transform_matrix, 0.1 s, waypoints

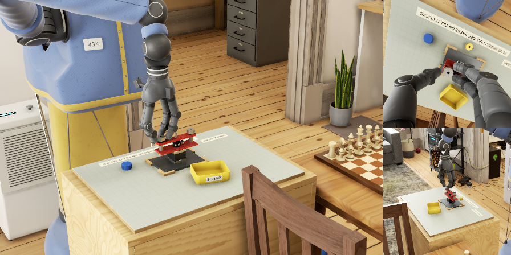R 705 -58 121, 0 -1 -100, -40 92 -1, 25, tips 0 -24 176, 15 23 178, -15 23 178. Camera 2249 -754 894, -81 42 -41, 47 88 -1
matrix: -0.916 -0.401 0.002 0.705 -0.401 0.916 -0.006 -0.058 0.001 -0.006 -1.000 0.121; gripper: 0.025; thumb: 0.000 -0.024 0.176; index: 0.015 0.023 0.178; middle: -0.015 0.023 0.178

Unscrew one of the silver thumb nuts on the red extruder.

matrix: -0.935 0.355 0.000 0.703 0.355 0.935 -0.011 -0.057 -0.004 -0.011 -1.000 0.121; gripper: 0.024; index: 0.015 0.022 0.178; middle: -0.015 0.022 0.177
